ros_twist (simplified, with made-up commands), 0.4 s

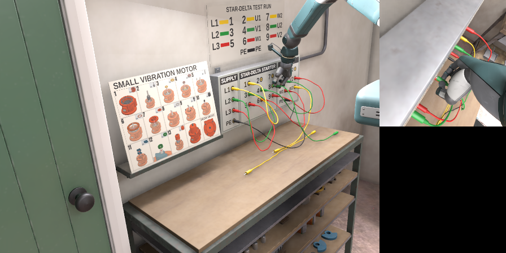R 661 -238 1119, 29 50 -82, 5 -86 -51, 0, tips 17 38 106, 18 57 109, 7 45 63. Camera -183 1025 1472, 72 -61 -33, -66 -74 -9

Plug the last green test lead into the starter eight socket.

twist: {linear: {x: 0.011, y: -0.005, z: -0.010}, angular: {x: 0.00, y: 0.00, z: 0.00}}
gripper: {position: 0.000}
thumb: {thumb_x: 0.000, thumb_y: 0.000, thumb_z: 0.000}
index: {index_x: 0.000, index_y: 0.000, index_z: 0.000}
middle: {middle_x: 0.000, middle_y: 0.000, middle_z: 0.000}
